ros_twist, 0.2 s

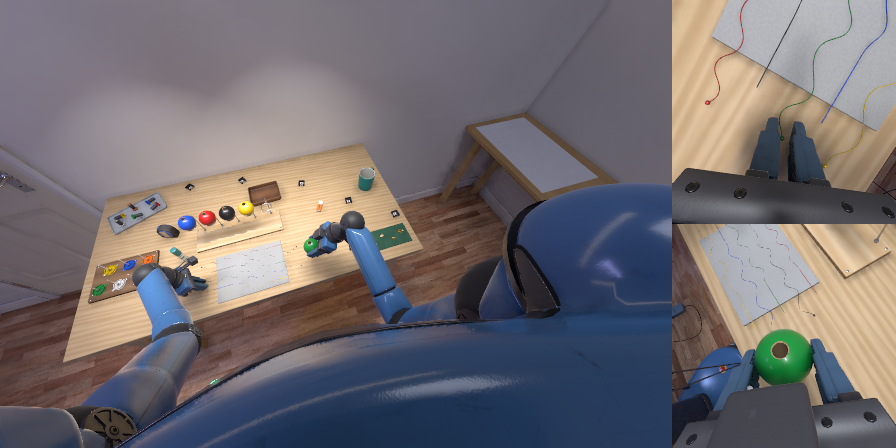R 472 -55 952, 23 57 -79, 93 -37 0, 59. L 515 400 817, 8 -25 -96, -95 -32 0, 15. Base. Camera 96 -22 1704, 50 -17 -85, -32 -95 0

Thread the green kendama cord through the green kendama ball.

right_twist: {linear: {x: 0.000, y: 0.000, z: 0.000}, angular: {x: 0.00, y: 0.00, z: 0.00}}
right_gripper: {position: 0.049}
left_twist: {linear: {x: -0.001, y: -0.005, z: -0.010}, angular: {x: 0.00, y: 0.00, z: 0.00}}
left_gripper: {position: 0.015}
cmd_vel: {linear: {x: 0.000, y: 0.000}, angular: {z: 0.00}}
